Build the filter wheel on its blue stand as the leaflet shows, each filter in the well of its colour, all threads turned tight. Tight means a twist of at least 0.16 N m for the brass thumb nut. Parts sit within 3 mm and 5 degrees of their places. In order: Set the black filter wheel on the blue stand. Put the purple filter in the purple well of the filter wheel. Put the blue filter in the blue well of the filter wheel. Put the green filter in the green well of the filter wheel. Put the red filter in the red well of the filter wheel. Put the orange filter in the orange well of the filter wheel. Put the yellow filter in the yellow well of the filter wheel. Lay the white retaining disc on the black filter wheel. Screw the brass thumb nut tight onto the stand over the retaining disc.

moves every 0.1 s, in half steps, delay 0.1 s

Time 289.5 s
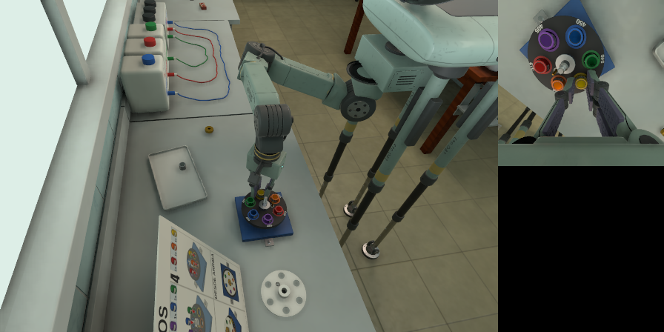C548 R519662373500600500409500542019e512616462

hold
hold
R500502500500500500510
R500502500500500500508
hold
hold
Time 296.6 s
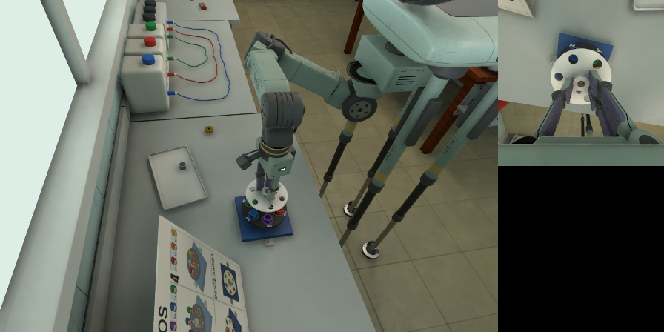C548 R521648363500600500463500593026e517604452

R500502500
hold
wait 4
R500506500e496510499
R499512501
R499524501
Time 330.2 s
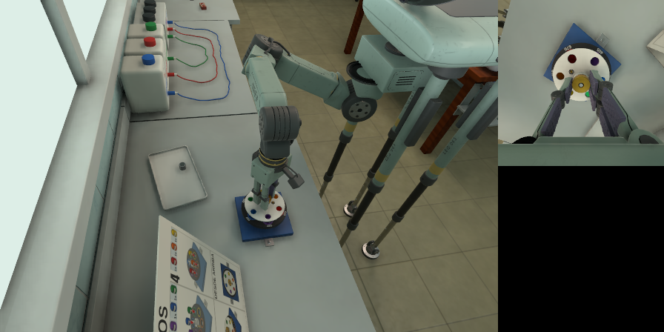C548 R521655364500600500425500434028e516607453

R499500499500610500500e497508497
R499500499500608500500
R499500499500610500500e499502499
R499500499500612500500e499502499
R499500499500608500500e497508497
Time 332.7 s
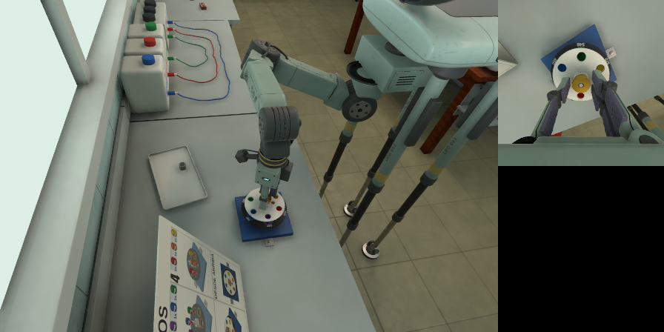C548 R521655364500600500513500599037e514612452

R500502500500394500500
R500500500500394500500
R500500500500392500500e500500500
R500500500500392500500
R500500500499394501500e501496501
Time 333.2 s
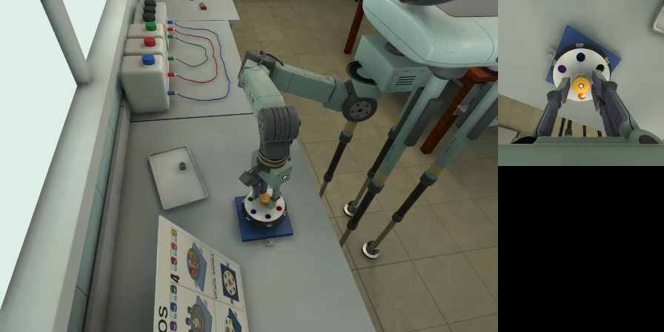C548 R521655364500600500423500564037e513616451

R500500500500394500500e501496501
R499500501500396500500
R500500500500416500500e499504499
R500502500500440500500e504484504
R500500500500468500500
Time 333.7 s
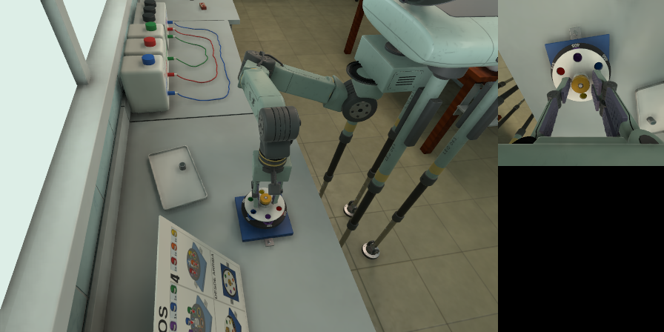C548 R521656364500600500401500486037e513615451

hold
R500500500500498500500
hold
R500500500500502500486
R500500500500508500500
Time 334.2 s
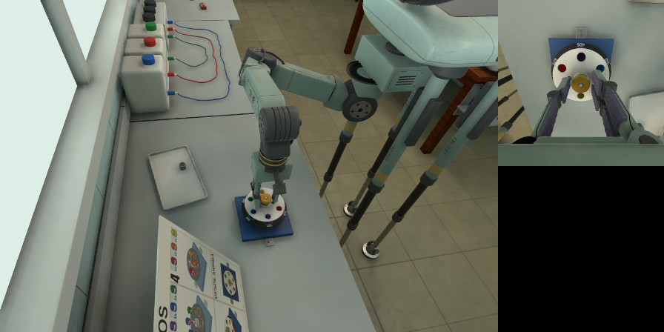C548 R521656364500600500402500481037e513615451

R501500501500516500500
R501500501500532500500
R500500500500552500500
R500500500500576500500
R500500500500594500493
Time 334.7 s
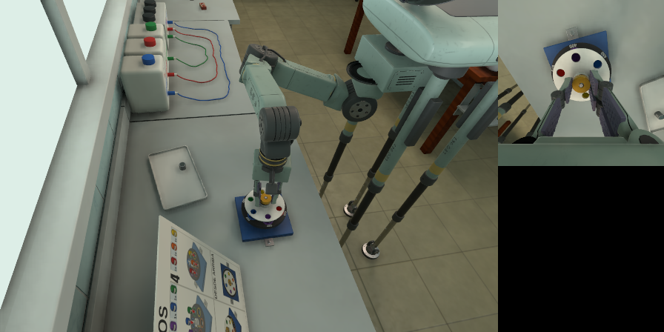C548 R521656364500600500402500522028e514611452

R500500500500600500504
R500500500500600500500e507482504
R499500501500600500500e503494500
R499500501500602500500e503494500
R500500500500602500500e499504499
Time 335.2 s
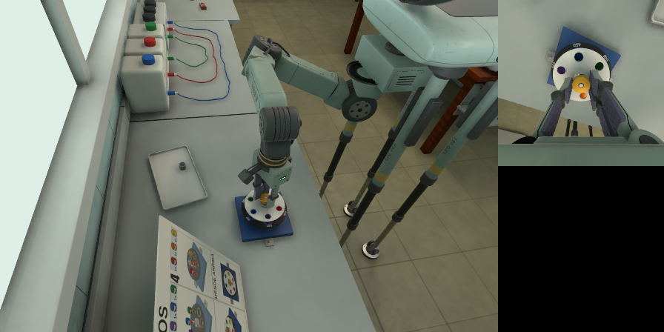C548 R521656364500600500452500588028e516607453

R500500500500602500500
R501500501500602500500e499504499
R500500503500600500500e499504499
R500500503501600499500e499504499
R501500501500598500500e499504499
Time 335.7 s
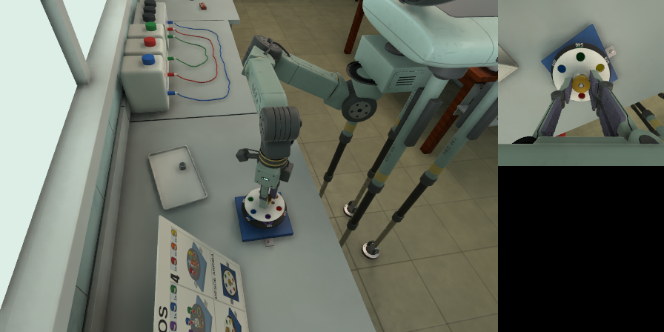C548 R521656364500600500545500590028e516607453

R501500501500582500500
R501500501501558499500
R501500501501532499500
hold
hold
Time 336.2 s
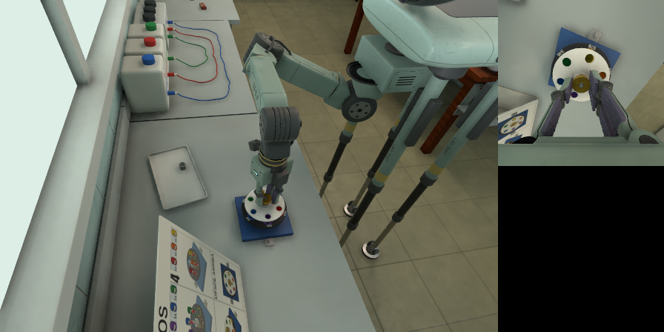C548 R521656364500600500586500551028e517605453

R501500501500482500510
R501500501500460500508
R500500500501430499500
R500500500501404499500e486536491
R500500500500392500500
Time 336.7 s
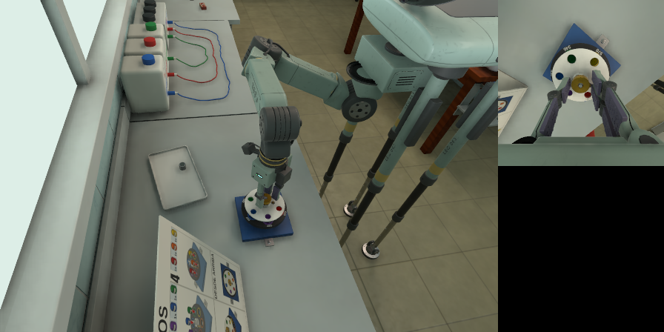C548 R521656364500600500551500586036e515610453

R500500500500390500500
R500500500500392500500
R500500500500388500500
R500500500500390500500e499504499
R500500500500390500500
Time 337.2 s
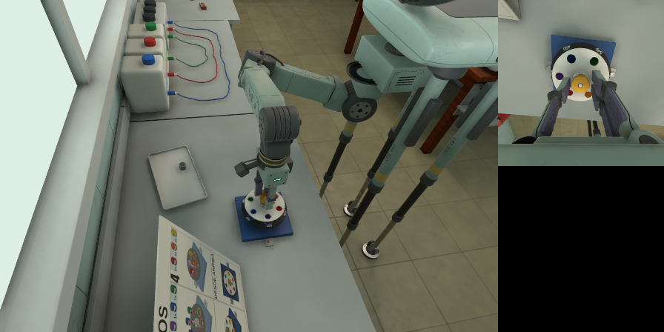C548 R521656364500600500451500587036e513616451

R500500500500392500500e500498500
R500502500500390500500e501494501
R500500500500388500500
R500500500500394500500e501496501
R500500500500414500500
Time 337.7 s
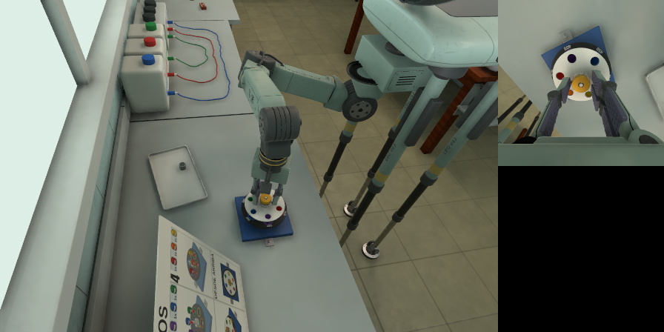C548 R521656364500600500400500504036e513616451

R501498501500438500500
R500500500500468500500
hold
hold
R501500499500508500484
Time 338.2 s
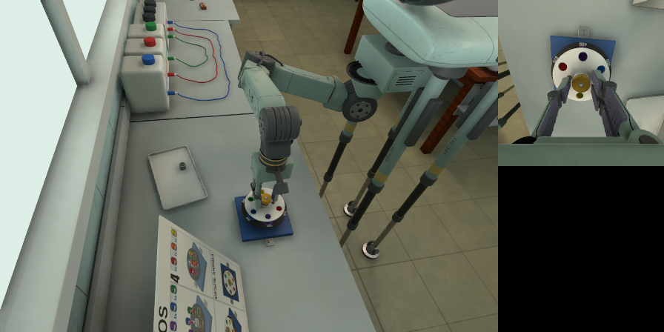C548 R521656364500600500403500475036e512617451

R501500499500516500500
R500500500500534500500
R499500501500554500500
R501500501500578500500
R501500501500596500500
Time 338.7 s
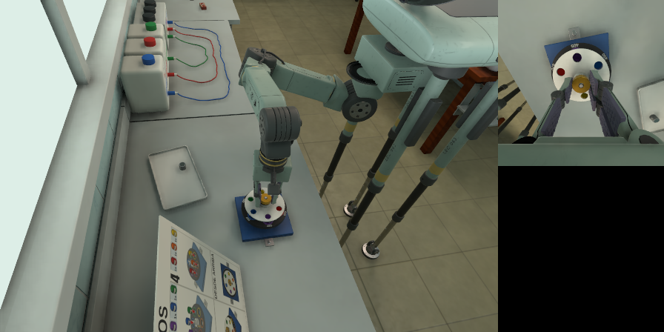C548 R521656364500600500400500507028e513615451

R501500501500606500500
R501500501500606500490
R501500501500606500500e507482504
R501500501500608500500e503494503
R501500501500606500500e503492503
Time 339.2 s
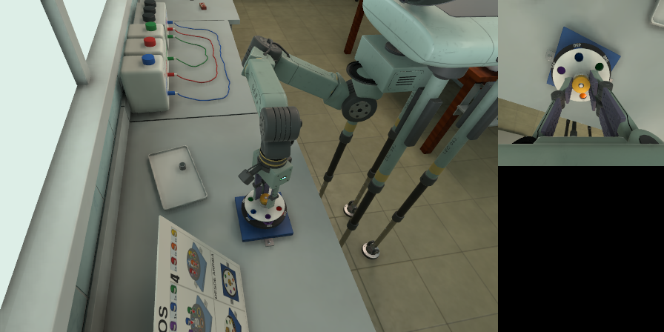C548 R521656364500600500459500591028e516607453

R501500501500604500500e500500500
R501500501500584500500
R501500501499564499500
R501500501499556499500e501496501
R501500501500554500500e492518497
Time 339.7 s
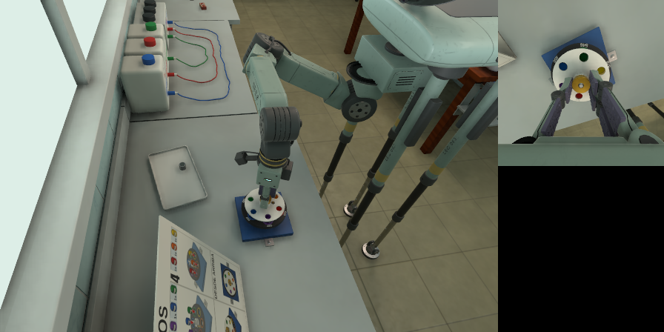C548 R521656364500600500528500596028e517606453

R501500501500552500500
R501500501500552500500
R501500501500554500500
R501500501499550499500
R501500501500532500500
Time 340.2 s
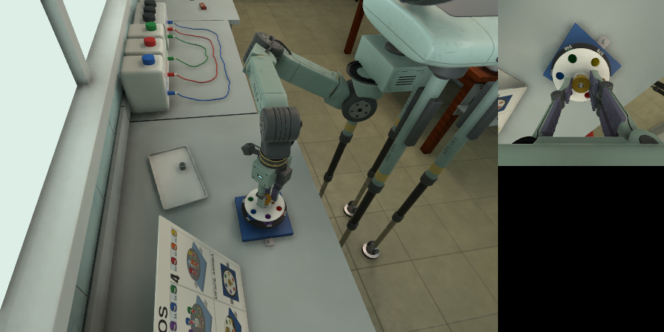C548 R521656364500600500572500569029e517604454

R501500501500514500500
hold
hold
R501500501501508499500
R501500501501516499500e499504499
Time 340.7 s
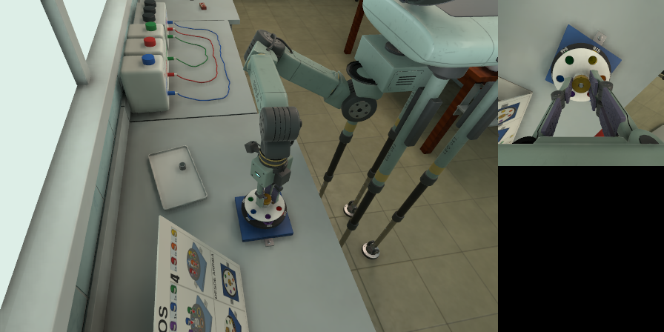C548 R521656364500600500578500563028e517604454

R501500501500522500500
R503500500500522500500
R503500500500514500500
hold
hold
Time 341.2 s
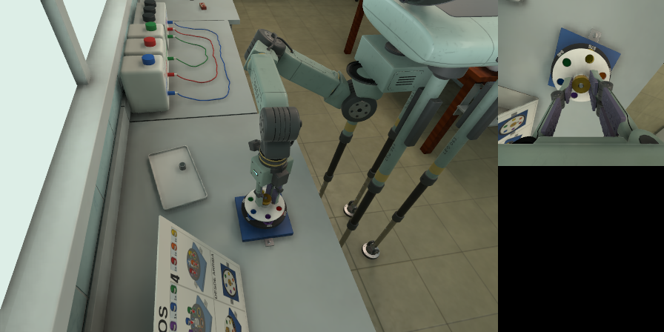C548 R521656364500600500585500552028e518603454

R501500501500502500514
hold
hold
hold
R501498499
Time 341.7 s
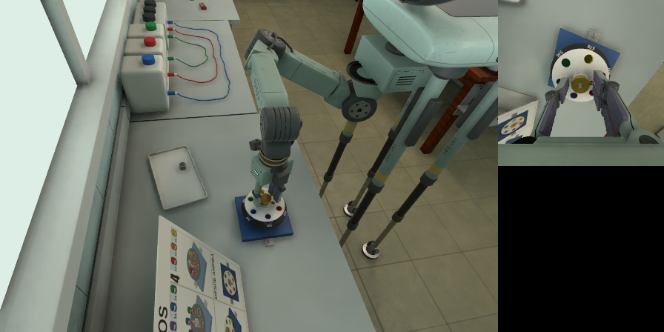C548 R521656364500600500586500551042e518603454

R501486499
R500468500
R503442506
R511422514e504492499
R525418528e503496511
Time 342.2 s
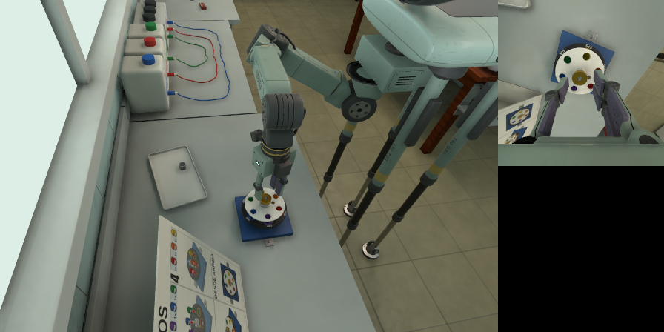C548 R522646365499600500586501551042e519600454

R536424543
R539440548
R535456544501500499500
R527474533
R517486520
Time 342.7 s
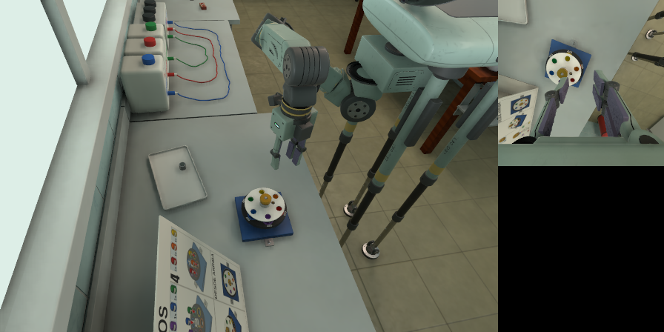C548 R531630375500600499586501551042e522595461

R508494509
R500498503
hold
hold
hold
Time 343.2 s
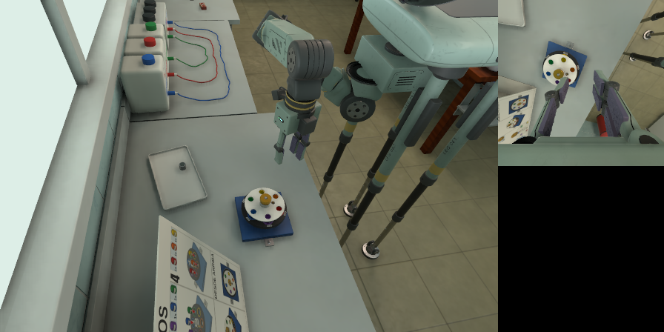C548 R532628377500600500586500551042e523594463

hold
hold
hold
hold
hold
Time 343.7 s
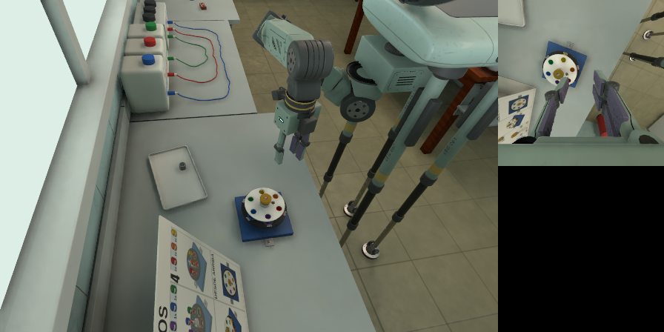C548 R532628377500600500586500551042e523594463

hold
hold
hold
hold
hold
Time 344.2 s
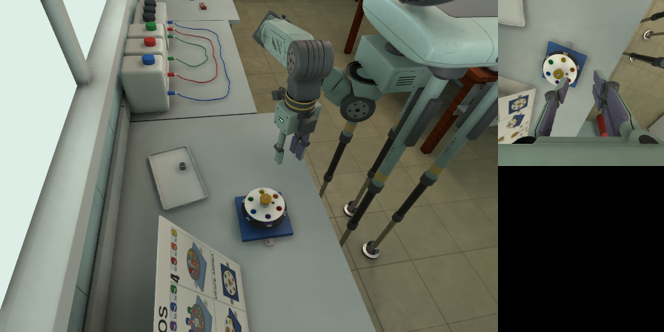C548 R532628377500600500586500551042e523594463

done
